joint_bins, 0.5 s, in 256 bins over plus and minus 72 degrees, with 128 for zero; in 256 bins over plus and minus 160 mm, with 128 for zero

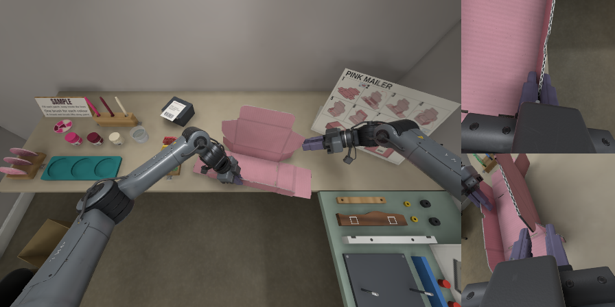R joints 78 55 -100 67 -38 50 62, 591 -306 144, 16 81 -57, 86 -40 -32, 24. L joints 55 16 -66 74 -75 -9 32, 471 -36 49, -15 -48 -86, -97 23 4, 7. Torso joints 618. Base. Head 0 62. Camera 225 0 752, 47 0 -88, 0 -100 0

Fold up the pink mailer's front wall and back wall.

111 124 148 127 129 104 175 0 128 128 128 127 128 129 127 0 128 128 128 128 128 128
